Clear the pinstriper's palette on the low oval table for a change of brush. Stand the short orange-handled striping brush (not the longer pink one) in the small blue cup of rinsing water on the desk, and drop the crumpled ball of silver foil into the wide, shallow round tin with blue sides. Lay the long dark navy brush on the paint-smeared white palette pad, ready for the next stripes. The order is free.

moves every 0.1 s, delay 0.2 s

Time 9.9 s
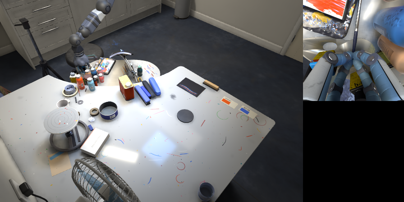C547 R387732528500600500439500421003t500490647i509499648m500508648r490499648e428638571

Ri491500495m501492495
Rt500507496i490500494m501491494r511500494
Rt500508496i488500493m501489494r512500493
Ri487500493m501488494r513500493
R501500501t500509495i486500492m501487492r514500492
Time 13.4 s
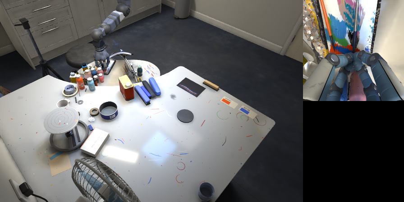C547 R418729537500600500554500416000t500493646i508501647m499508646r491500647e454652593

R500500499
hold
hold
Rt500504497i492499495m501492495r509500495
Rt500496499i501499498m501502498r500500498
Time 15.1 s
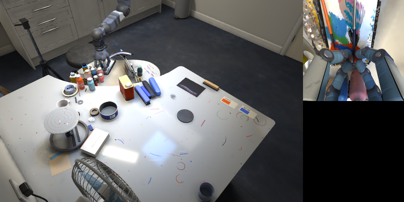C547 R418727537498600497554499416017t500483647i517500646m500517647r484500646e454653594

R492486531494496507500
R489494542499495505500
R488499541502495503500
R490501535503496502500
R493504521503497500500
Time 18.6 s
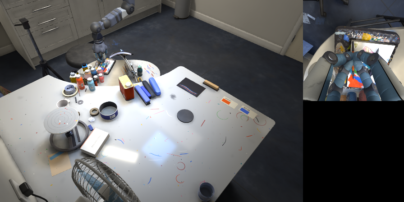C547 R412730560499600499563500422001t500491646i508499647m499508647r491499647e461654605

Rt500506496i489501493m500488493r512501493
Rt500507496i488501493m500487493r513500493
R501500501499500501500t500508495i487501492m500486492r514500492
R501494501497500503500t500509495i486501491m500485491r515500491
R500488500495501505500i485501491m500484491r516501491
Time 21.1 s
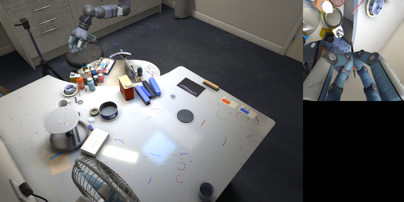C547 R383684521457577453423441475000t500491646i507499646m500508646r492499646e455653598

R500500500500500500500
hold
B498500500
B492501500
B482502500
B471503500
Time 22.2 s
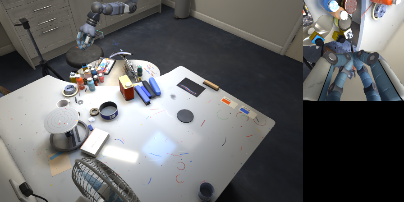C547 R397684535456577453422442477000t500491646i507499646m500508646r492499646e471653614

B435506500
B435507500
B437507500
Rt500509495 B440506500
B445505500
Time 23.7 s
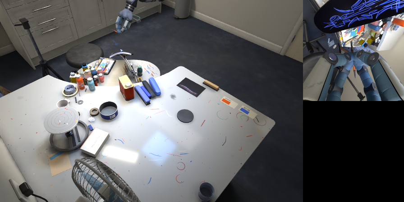C547 R447684579456577453422442477000t500492646i507499646m501508646r492499646e520653656

B501537500
Rt500498501i501501501m499497500r503501500 B502543500
Rt500501500i498501499m499497498r503501498 B502549500
Rt500505497i491501495m499490494r510500494 B503554500
Rt500510495i485502491m500484490r516500490 B503558500
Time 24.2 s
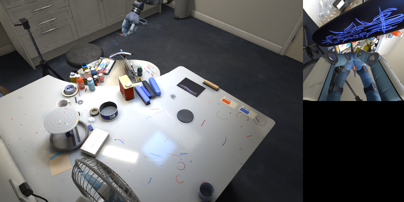C547 R462684566456577453422442477002t500490646i508498647m500508647r491500647e535653641

Rt500510494i484502490m500483490r517500490 B503562500
B503565500
B504568500
B504569500
B504570500
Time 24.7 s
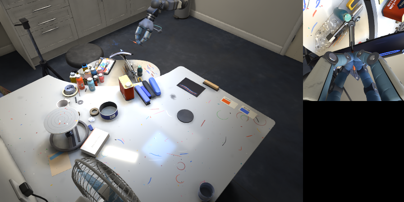C547 R487684542456577453422442477000t500492646i508498646m501508646r492500647e561653617

B503569500
B503568500
B503567500
B504565500
B504561500
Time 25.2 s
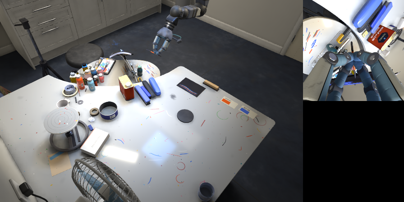C547 R512684518456577453422442477000t500492646i508498646m501508646r492500647e583653595

B503556500
B502552500
B502547500
B502541500
B502534500
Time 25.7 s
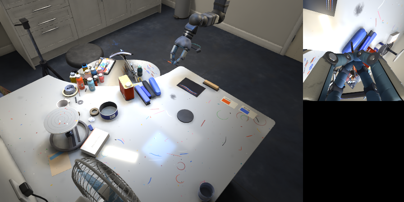C547 R536684495456577453422442477000t500492646i508498646m501508646r492500647e607653572

B502528500
B501521500
B500513500
B500506500
B504503500
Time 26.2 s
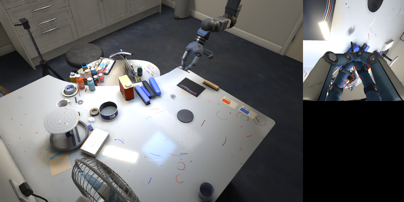C547 R549684482456577453422442477000t500492646i508498646m501508646r492500647e620653559

B510505500
B518509500
B527514500
B535519500
B541523500
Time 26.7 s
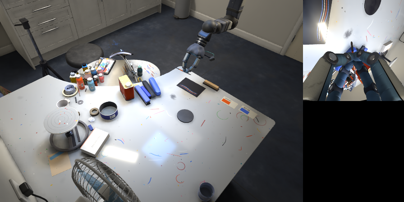C547 R548684475456577453422442477000t500492646i508498646m501508646r492500647e619653551

B546526500
B551528500
B555530500
B557531500
B558532500
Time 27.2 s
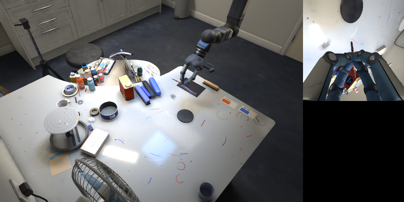C547 R542684447456577453422442477000t500492646i508499646m501508646r492500646e613653521

B559532500
B558531500
B556530500
B553528500
B548526500
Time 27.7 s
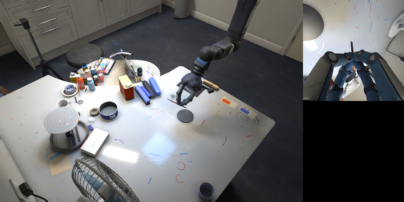C547 R535684414456577453422442477000t500492646i507499646m501508646r492500646e606653492

B543523500
B536520500
B529516500
B522512500
B514507500
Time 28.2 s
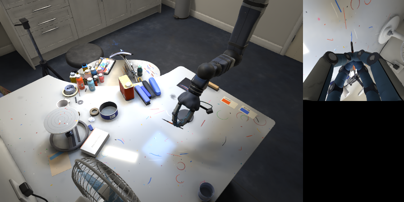C547 R528684386456577453422442477000t500492645i507499646m501508646r492500646e600653463

B506503500
hold
hold
hold
hold
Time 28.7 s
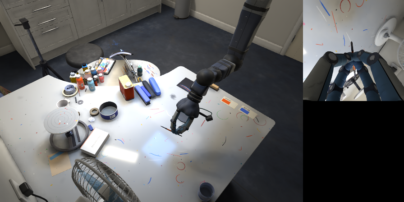C547 R527684379456577453422442477000t500492645i507499646m501508646r492500646e598653456

R503500494497503498500
R506500487493507495500
R510500478488511491500
R513500471484514488500
R516499464481517484500
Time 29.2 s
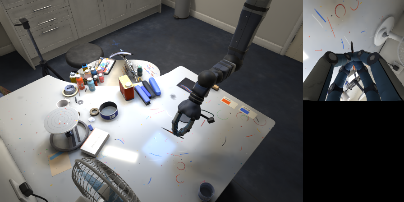C547 R529684375457575450418445488000t500492645i507499646m501508646r492500646e598653455

R519500458478520481500
R520500454477521478500
R521500454477520476500
R521499454477519475500
R521500455478519474500
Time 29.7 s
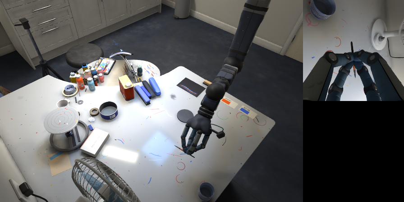C547 R539683349462566435409487539000t500492645i507499646m501508646r492500646e596652447

R520499456479518474500
R519499458480516474500
R517500464483513477500
R513500471487510481500
R509500479491507486500
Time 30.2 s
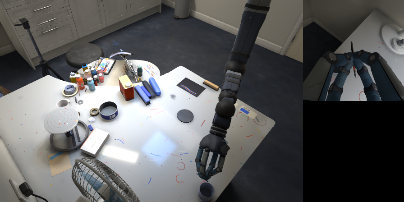C547 R550683327469557424431541559000t500492645i507499646m501508646r492500646e595649438

R506500487495505491500
R503500494497502496500
hold
R499500501500500500500
hold
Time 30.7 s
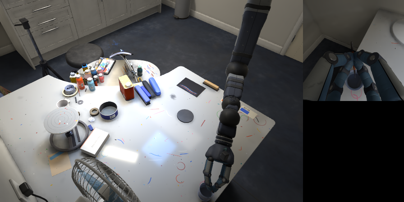C547 R554683319471553420446560559000t500492645i507499646m501508646r492500646e595646432

R500501500
R500508501500502498500
R499515503499503496500
R499521505499503496500
R500523505499502497500
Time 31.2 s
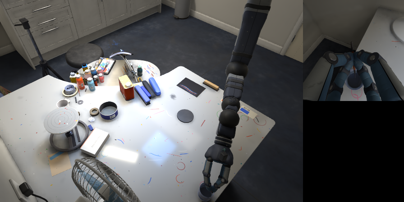C547 R553685319471553421449561560000t500492645i507499646m501508646r492500646e595646432

R501522504499501498500
R501519504
R501516504
R501513503
R500508502
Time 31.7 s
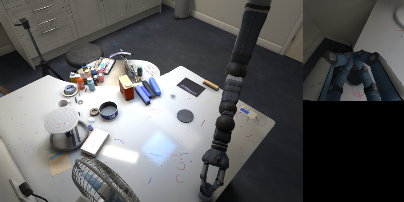C547 R554697322471553420453564560000t500492645i507499646m501508646r492500646e594647433

hold
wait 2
Rt500507496i487501493m499486492r514500492
Rt500500499i496501497m499496496r504500496
Rt500493500i507501499m499506499r494501499
Rt500491501i511501501m499510500r490501500
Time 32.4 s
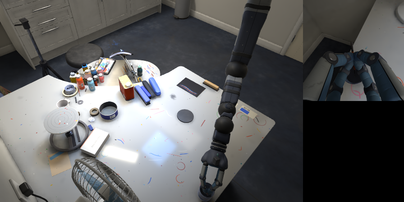C547 R554699322471553420453564560000t500492646i507499646m501508646r492499646e594647432

hold
hold
hold
hold
hold
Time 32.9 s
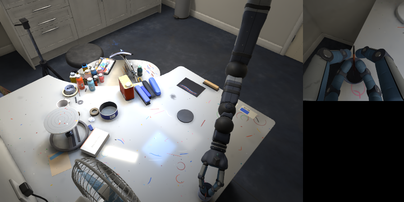C547 R554699322471553421453564560019t500482647i518499647m500517646r482500646e594647432

hold
R503495505502501499500t500498500i502501500m500502500r498500500
R504489511504501499500
R504485520507499500500t500495500i505500500m500505500r495500500
R501482527510497503500t500498500i501500500m500502500r499500500
R492483535513494510500t500496500i504500500m500504500r496500500
R481486540516490516500t500498500i502500500m500502500r498500500
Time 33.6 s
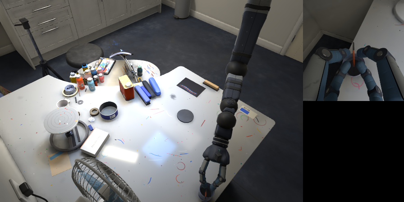C547 R555695327471558424453561564024t500480647i520500647m500520646r479500646e596649437

R474489544518486519500t500495500i505500500m500505500r495500500
R471489546520484521500t500499500i502500500m500502500r498500500
R470490547521483520500t500496500i504500500m500505500r496500500
R471491546522482519500t500498500i502500500m500502500r498500500
R472491544520483518500t500496500i505500500m500505500r495500500
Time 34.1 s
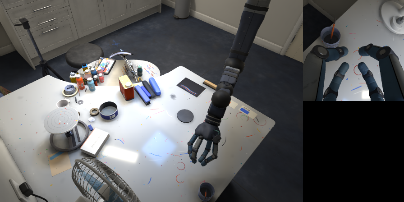C547 R543687353466572439424517563034t500475647i525500647m500525646r475500646e597652450

R475492539516485516500t500499500i502500500m500502500r498500500
R479494533512488514500t500497500i504500500m500504500r497500500
R483495526509490512500t500498500i502500500m500502500
R488497518506493509500t500498500i502500500m500502500r498500500
R491498512504496506500
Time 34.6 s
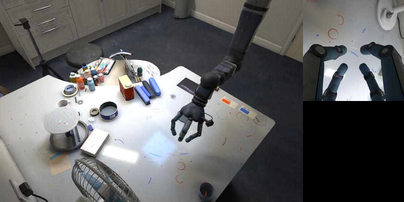C547 R531683373459577451411479541042t500471647i529500647m500529646r471500646e598653454

R495499506502498503500t500499500
hold
hold
hold
Rt500497501i505500501m500503501r495500502
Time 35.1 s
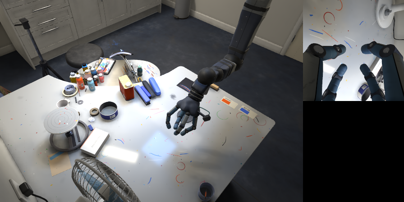C547 R527682379455576452411467532047t500469647i531500647m500531646r469500646e599653456

Rt500484504i521500505m500516504r481500504
Rt500467505i554500499m500535505r453500502
Rt500458501i564500490m500546500r435500490
Rt500464497i553500484m500539496r443500483
Rt500476495i529500486r467500485
Ri513500491
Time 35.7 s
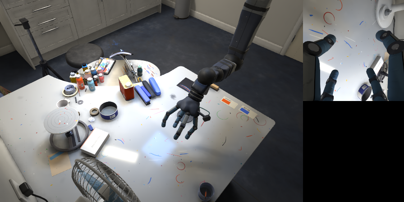C547 R527682379455576452411467532124t500430651i588500646m500570651r415500647e599653456

Ri512500491r489500491
Rt500500499i509500494r491500493
R500500500502497502500t500505500i506500495m500497500
R500501500505492505500t500508500m500494500
R500501500509485509500t500510500m500491500
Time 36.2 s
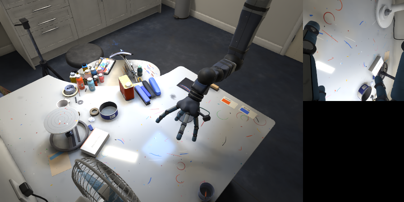C547 R527682379455576452411467531150t500414647i613500630m500585647r386500630e599653456

R499501501513478513500t500510499m500490499
R499501500515474516500t500508499m500490499
R499502500517471517500t500507500m500490500
R500502500517471517500t500506500m500490500
R499501500515474516500t500506500m500489500
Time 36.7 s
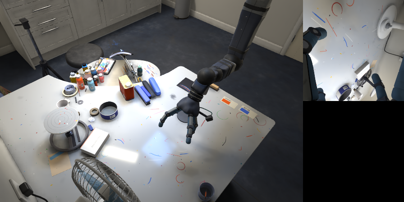C547 R527683379456576452415447494128t500428646i614500629m500572647r385500629e599653456

R500501500513479513500t500506500m500489500
R500501500509485509500t500507500m500489500
R500500499505491506500t500508500m500489500
Rt500508500m500488500
R500500500t500508500m500488496
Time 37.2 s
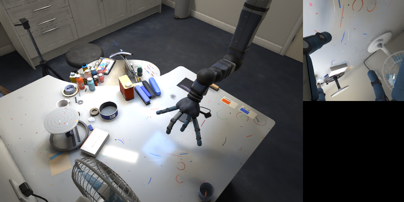C547 R527684379456577453445436447103t500438647i614500629m500556647r385500629e598653456

R499500501500500500500t500507500m500488492
Rt500508500m500489489
Rt500509500m500490490
Rt500510495m500490493 B498499500
Rt500511491m500496497 B493497500
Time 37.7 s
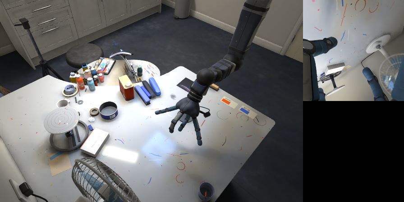C547 R527684379456576453448436444071t500450647i614500629m500537639r385500629e598653456

Rt500511488m500497499 B486493500
Rt500510491m500496500 B477488500
Rt500509495 B469484500
Rt500503502m500497499 B462480500
Rt500494503m500499499 B456477500
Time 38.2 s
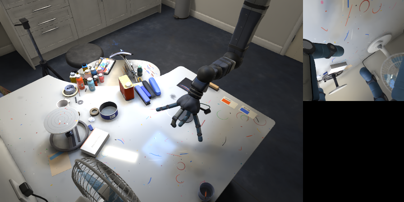C547 R529684387456576453448436444043t500469634i614500629m500528633r385500629e601653466

Rt500497499 B450475500
Rt500502497 B446473500
Rt500505497 B443471500
R500500500m500500501 B441470501
B440469501
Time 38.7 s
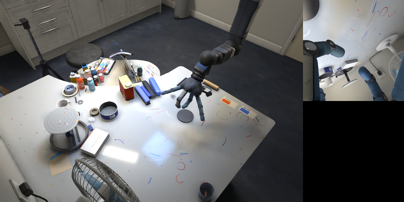C547 R536684416456577453448436444040t500470633i614500629m500526632r385500629e608653497

Rt500503498i498500502m500496498r501500501 B440469500
Rt500502500i501500500m501500500r501500500 B442471500
Rm500501500 B445472500
Rr499500499 B449474500
Rr498500498 B454477500
